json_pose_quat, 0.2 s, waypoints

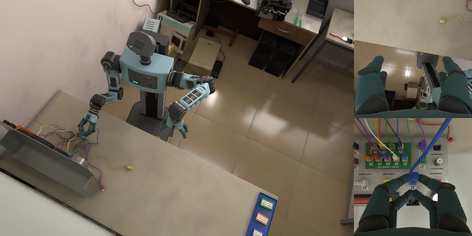R 545 -230 235, 89 -14 -44, 15 99 0, 12, tips 19 -12 130, 19 16 130, -19 5 129, -19 -5 130. L 455 299 460, 0 0 -100, 0 -100 0, 112, tips 19 66 131, 19 -66 131, -19 -66 131, -19 66 131. Base. Camera 1040 372 1730, -46 -5 -89, -27 96 8
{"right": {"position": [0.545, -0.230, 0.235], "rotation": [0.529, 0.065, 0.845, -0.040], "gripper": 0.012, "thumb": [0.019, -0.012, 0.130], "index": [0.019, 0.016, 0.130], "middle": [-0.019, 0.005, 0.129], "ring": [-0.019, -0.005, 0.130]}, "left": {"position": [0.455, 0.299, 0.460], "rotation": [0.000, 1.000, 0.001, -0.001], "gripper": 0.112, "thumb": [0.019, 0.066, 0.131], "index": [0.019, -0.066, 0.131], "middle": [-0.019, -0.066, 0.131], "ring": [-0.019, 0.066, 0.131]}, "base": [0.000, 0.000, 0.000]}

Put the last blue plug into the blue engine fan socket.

{"right": {"position": [0.551, -0.231, 0.236], "rotation": [0.525, 0.065, 0.848, -0.039], "gripper": 0.000, "thumb": [0.019, 0.003, 0.123], "index": [0.019, -0.013, 0.114], "middle": [-0.019, -0.019, 0.113], "ring": [-0.019, 0.020, 0.114]}, "left": {"position": [0.454, 0.300, 0.461]}}
